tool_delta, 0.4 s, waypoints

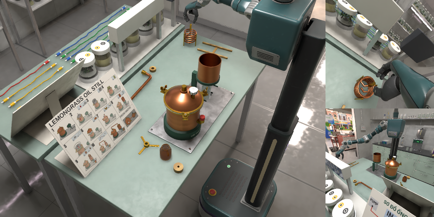R 159 1080 1752, 0 100 0, -82 0 57, 27, tips 15 26 124, 23 67 125, 6 68 125, -10 40 66, -21 39 60. Base. Camera 1250, -1 73 69, 100 1 0

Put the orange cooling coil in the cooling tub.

R503498532501501501500t500500500i500501500m500501500r500500500l500500500
